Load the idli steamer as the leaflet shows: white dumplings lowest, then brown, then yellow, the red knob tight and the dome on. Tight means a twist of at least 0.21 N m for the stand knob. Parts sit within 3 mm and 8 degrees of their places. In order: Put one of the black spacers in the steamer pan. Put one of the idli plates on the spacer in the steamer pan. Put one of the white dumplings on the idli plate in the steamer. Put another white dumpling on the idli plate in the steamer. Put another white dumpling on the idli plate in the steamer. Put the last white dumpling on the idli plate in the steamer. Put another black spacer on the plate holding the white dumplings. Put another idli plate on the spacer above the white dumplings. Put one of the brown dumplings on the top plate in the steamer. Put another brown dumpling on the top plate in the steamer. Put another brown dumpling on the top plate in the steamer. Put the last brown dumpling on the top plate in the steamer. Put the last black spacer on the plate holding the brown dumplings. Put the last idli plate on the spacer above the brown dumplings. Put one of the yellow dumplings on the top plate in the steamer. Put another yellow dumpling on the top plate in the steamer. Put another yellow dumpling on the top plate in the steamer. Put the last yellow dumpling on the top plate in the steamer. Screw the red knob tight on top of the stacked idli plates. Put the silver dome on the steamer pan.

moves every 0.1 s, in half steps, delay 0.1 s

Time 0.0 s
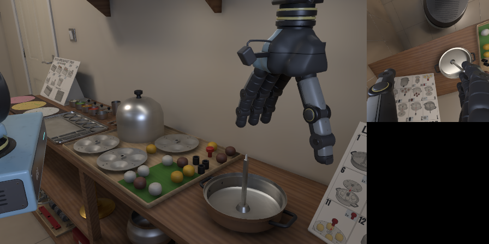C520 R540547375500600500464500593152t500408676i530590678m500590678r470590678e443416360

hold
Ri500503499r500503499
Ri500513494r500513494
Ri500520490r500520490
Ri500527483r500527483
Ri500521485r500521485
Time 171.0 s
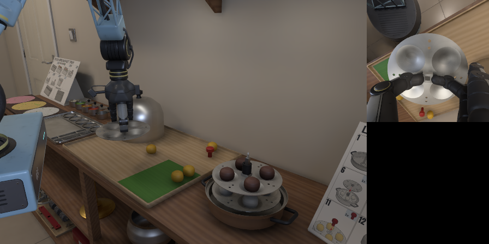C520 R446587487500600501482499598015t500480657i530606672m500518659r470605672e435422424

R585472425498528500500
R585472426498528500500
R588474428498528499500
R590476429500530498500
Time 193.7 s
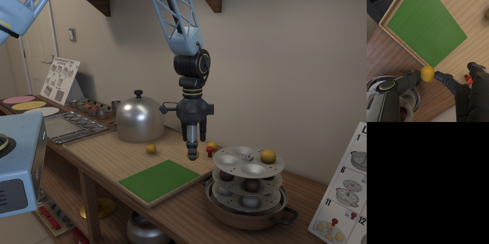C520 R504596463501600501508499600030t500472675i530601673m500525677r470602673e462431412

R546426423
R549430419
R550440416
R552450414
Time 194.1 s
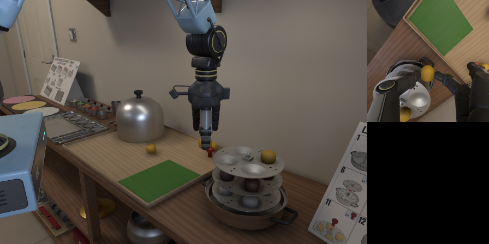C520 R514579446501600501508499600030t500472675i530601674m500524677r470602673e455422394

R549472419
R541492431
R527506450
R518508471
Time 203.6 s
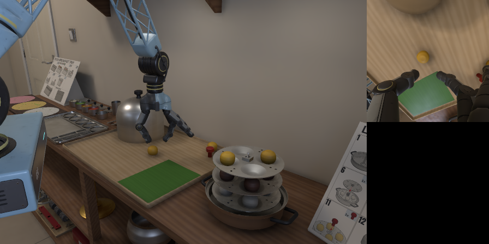C520 R468606508500600500598500517048t500463676i530624657m500535678r470624657e434441454

R481520523t500498500
R490510511
hold
R500498500
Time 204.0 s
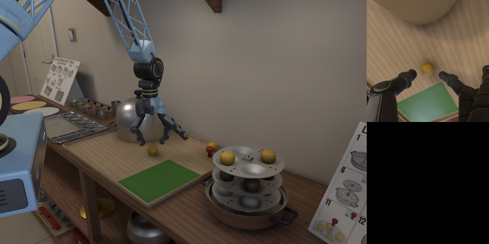C520 R465609513500600500598500518054t500460676i530624657m500537678r470624657e433443458

hold
hold
R500510498t500502500m500497500
R500520498500500498500t500505500m500495500
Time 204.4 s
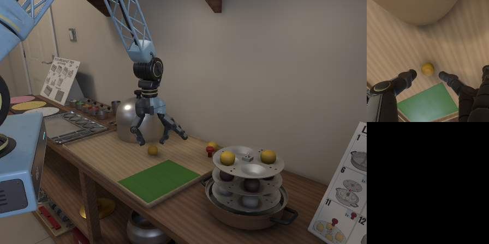C520 R464609513500600500598500518054t500460676i530624657m500537678r470624657e434443458

R500530498m500495500
R500530500t500505500m500495500
R500526498t500505500m500495500
R500516500t500505500m500495500
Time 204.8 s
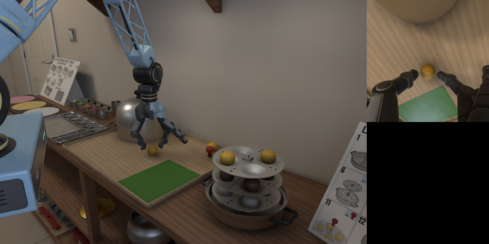C520 R464614513500600500598500518044t500465676i530624657m500532678r470624657e434446460

R500506500t500505500m500495500
Rt500505500m500495500
Rt500501500m500499500
Rt500502499i500499501m500495498r500499501
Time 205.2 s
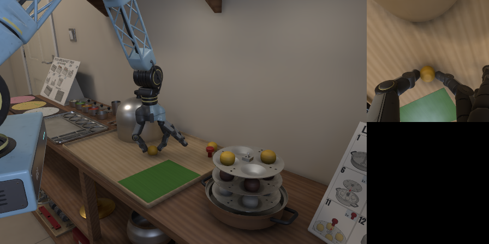C520 R464616513500600500598500518034t500470676i530624657m500527679r470624657e435448461

Rt500504498i500494505m500492497r500493506
Ri500493506
Rt500505499i500492506r500492506
R500498500i500492506r500492506
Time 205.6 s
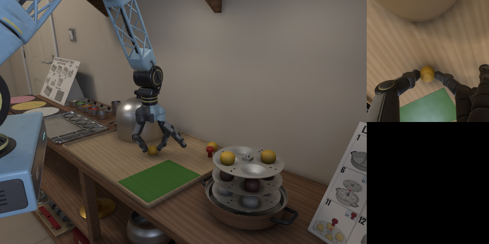C520 R464616513500600500598500518032t500470675i530619662m500526677r470619662e435448461

R500484500i500492506r500492506
R501468496i500492505r500492505
R514442480i500492505r500492505
R528426463i500492505r500494504
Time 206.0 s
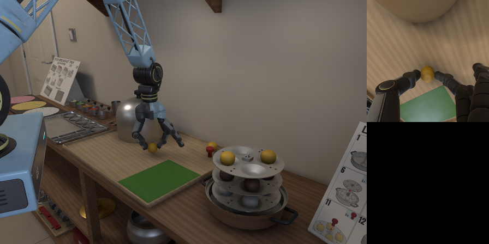C520 R465612512501600500598499518031t500471676i530609669m500525677r470608669e434446460

R545426440i500493504r500494504
R556438425
R563448417t500504499m500494499r500498501
R565450417
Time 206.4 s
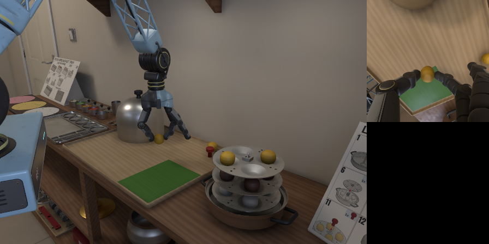C520 R476597498501600501598499518030t500471676i530601673m500525677r470602673e436433444

R562452415
R563452417
R565452417
R565450417
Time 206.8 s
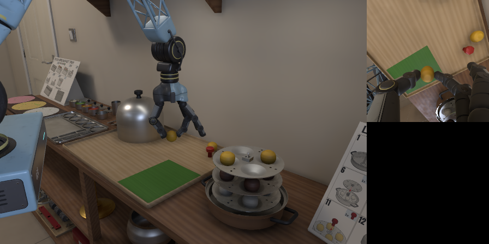C520 R488588481501600501598499518030t500471675i530601673m500525678r470602673e439426430

R564450415
R562452415
R564454415
R564456415
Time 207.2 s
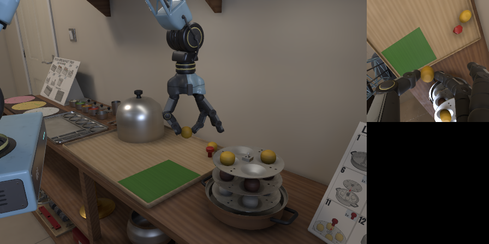C520 R499579467501600501598499518030t500472675i530601673m500524678r470602673e440422420

R566458415498500500500
R568464412
R568470412
R569476410
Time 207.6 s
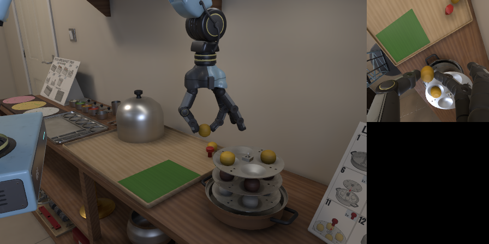C520 R514571447500600500598500518029t500472675i530601673m500524678r470602673e443419408

R569484410
R569496410
R569510410
R566518413
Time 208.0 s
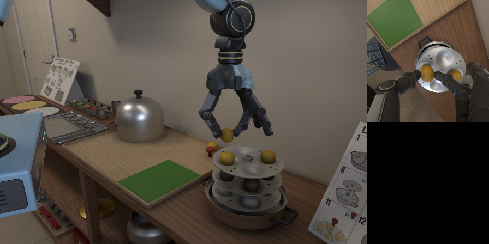C520 R528569429500600500598500518029t500472675i530601673m500524678r470602673e449420402

R558526423
R547528438
R531522458
R519514475
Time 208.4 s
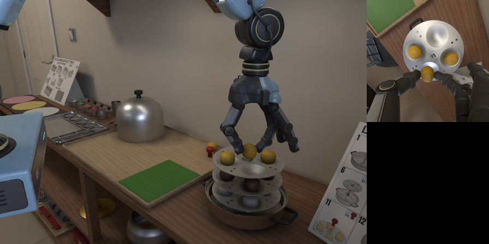C520 R537574417500600500598500518029t500472675i530601673m500524678r470602673e456423399

R508504490
R503502495
hold
R500500500
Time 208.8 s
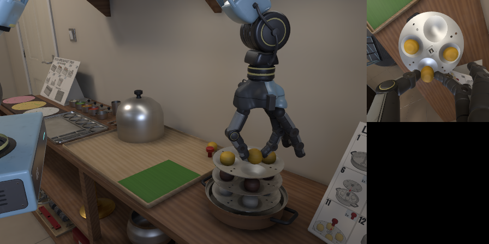C520 R539575414500600500598500518029t500472675i530601673m500524678r470602673e458425398

hold
R500504502
R500516500
R500526500t500505499i500499501m500494499r500499500
R500534500
R500530502
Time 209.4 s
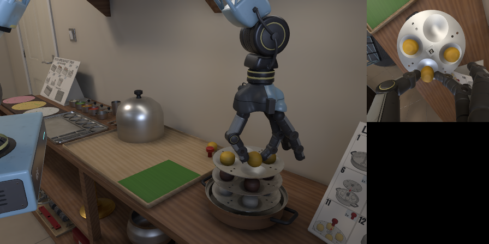C520 R539579414500600500598500518029t500472675i530601674m500524678r470601673e461426399

R500522500t500505499m500493498r500499500
R500512500
hold
hold
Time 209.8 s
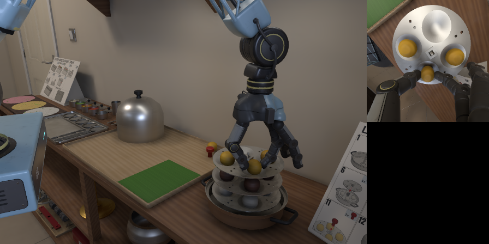C520 R539583415500600500598500518028t500473676i530600674m500524678r470600674e463428399

hold
Rt500502500m500496499
R500498500t500499500m500499500
Rm500501500
Rm500501500
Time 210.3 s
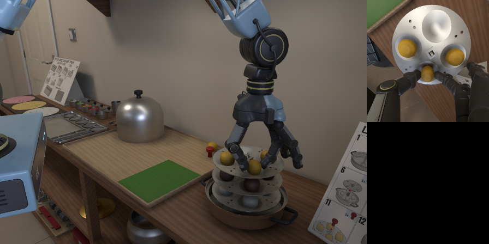C520 R539583415501600500598500518029t500472676i530600674m500525678r470600674e463428399

Rt500499500m500501500
R500496498m500501500
R500482498t500495500i500502499m500505500r500502499
R499466502500498500500t500492500i500513492m500508500r500512493
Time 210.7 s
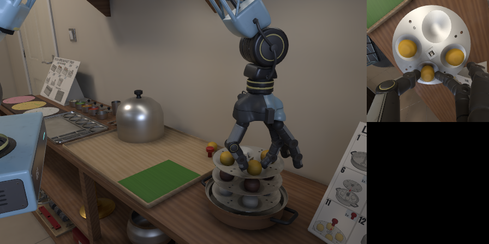C520 R539583415501600500598500518032t500471676i530600674m500527679r470600674e463428399

R496450517498490500500t500490500i500516490m500510500r500518489
R494444536498478500500t500493500i500516489r500518488
R492458555496468499500i500512491r500512491
R490482562496462499500i500509493r500507494
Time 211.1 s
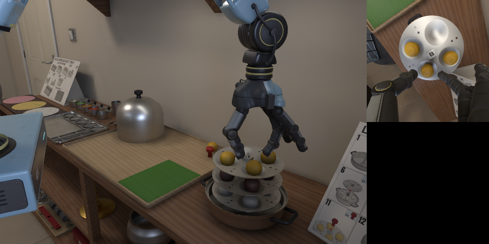C520 R539574418501600499597499525051t500462676i530615665m500536679r470617664e457424399

R489502568496460499500r500504496
R491508568496460499500
R489508568496460499500i500501499r500502499
R489508568498460499500
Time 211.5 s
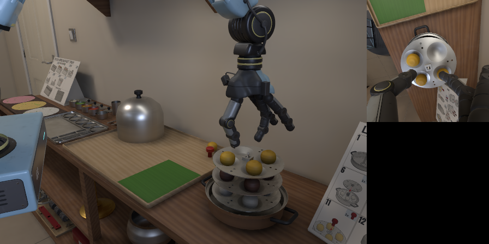C520 R537572431502600496587500550054t500461676i530624658m500537679r470623657e456424403

R489508566497458497500
R489508566497458497500
R489506568497460497500
R489506568497460497500
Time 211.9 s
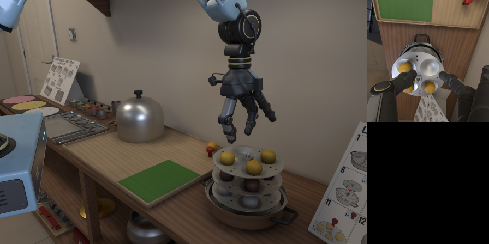C520 R535574444505600495569500573054t500461676i530625657m500537679r470625657e456426407

R491506566499460496500
R489508566499460496500
R489510566499460496500
R489510566499460496500
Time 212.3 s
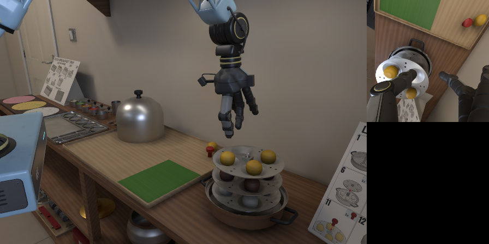C520 R533575458509599495546500589054t500461676i530625657m500538679r470625657e457428412

R489510566499460496500
R489512566499458494500
R489516566499458496500
R489516566501460496500
